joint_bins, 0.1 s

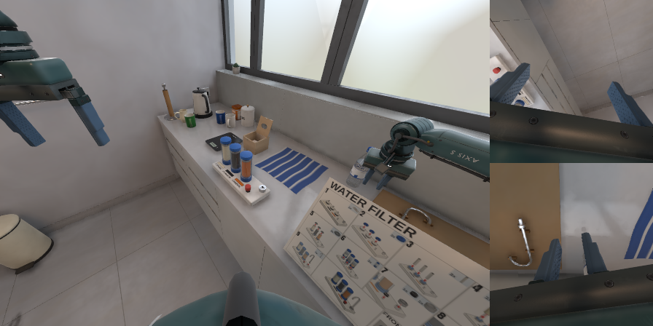R joints 85 66 -88 85 -99 83 -122, 505 -442 203, 11 -8 -99, 62 79 0, 30. L joints 144 61 -114 103 -60 107 -138, 380 316 454, 0 0 -100, 0 100 0, 110. Torso joints 461. Base. Camera 115 -1 601, 79 -1 -62, -1 -100 0

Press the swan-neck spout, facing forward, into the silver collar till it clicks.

123 130 128 116 132 125 120 69 128 128 128 128 128 128 128 255 128 128 128 128
